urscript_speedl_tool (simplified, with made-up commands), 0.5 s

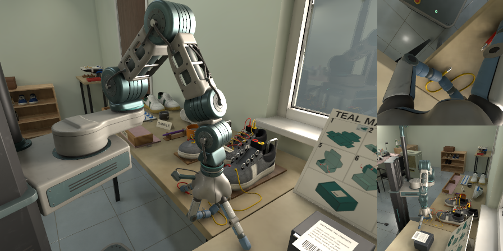R 62 469 485, 0 100 0, 81 0 59, 0, tips 0 -8 128, 132 0 130, 0 9 128, -131 0 131. Base. Camera 456, 0 35 94, 100 0 0

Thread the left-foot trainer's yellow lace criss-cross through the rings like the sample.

speedl(in_tool([0.002, 0.003, -0.056, 0.00, -0.01, 0.00]), a=5)
rq_move(255)
set_thumb([0.000, 0.002, -0.005])
set_index([-0.002, 0.000, 0.002])
set_middle([0.000, -0.003, -0.007])
set_ring([0.004, 0.000, 0.003])
set_base([0.000, 0.000, 0.000])
